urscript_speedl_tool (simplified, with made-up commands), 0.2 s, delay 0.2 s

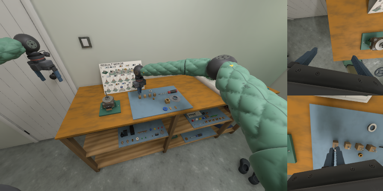R -35 528 701, 0 100 0, 83 0 56, 8. L -599 313 553, 0 100 0, 100 0 -7, 110. Camera 1461, 0 63 78, 100 0 0

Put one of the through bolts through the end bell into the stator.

right: speedl(in_tool([0.058, -0.214, -0.111, 0.00, 0.00, 0.00]), a=5)
right: rq_move(241)
left: speedl(in_tool([0.000, -0.002, 0.001, 0.00, 0.00, 0.00]), a=5)
left: rq_move(0)
